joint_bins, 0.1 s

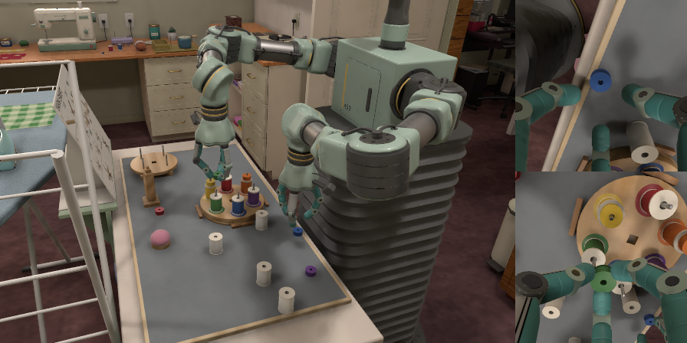R joints 100 9 -97 86 -112 104 55, 498 19 136, -1 -1 -100, -98 20 1, 18, tips 0 -15 146, 16 9 146, -15 10 146. L joints 92 40 -101 137 -126 99 119, 338 153 62, 0 0 -100, 62 78 0, 43, tips 0 30 146, 25 -15 146, -25 -15 147. Torso joints 369. Base. Camera 723 910 638, -31 -82 -48, -94 34 2

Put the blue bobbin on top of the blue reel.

126 128 127 128 127 127 130 6 128 128 128 128 128 128 128 128 128 128 129 125 128 127 126 129 76 128 128 128 128 128 128 128 128 128 128 128 128 128
